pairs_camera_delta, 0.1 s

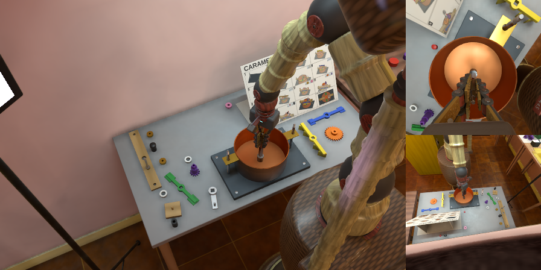R 219 26 1386, 7 61 79, 82 42 -40, 9. Camera 2067, -7 -61 -79

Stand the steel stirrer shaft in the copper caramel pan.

position x=+0 y=+0 z=-1 rotation rx=+0.0 ry=+0.0 rz=+0.0 grip=+13
